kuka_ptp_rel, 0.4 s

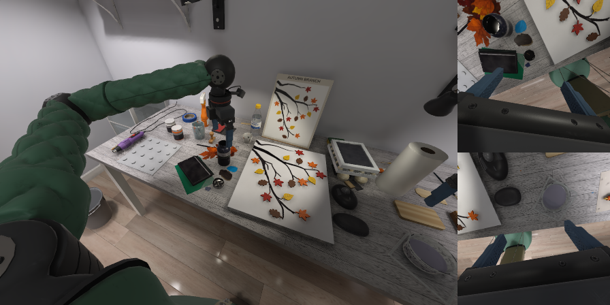R joints 125 83 -117 133 98 -93 49, 524 -424 1040, 0 0 -100, 0 -100 0, 110. L joints 85 57 -71 130 97 -103 30, 579 223 1061, 0 0 -100, -69 -73 0, 110. Torso joints 626. Base. Head 21 41. Camera 139 28 1393, 70 27 -66, 35 -93 0

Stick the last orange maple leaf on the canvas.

R: PTP_REL {A1 0.02, A2 0.02, A3 0.02, A4 0.05, A5 0.00, A6 -0.02, A7 0.04}
L: PTP_REL {A1 -0.01, A2 0.29, A3 0.11, A4 0.17, A5 0.10, A6 -0.02, A7 -0.10}
L: GRIP(110.0)
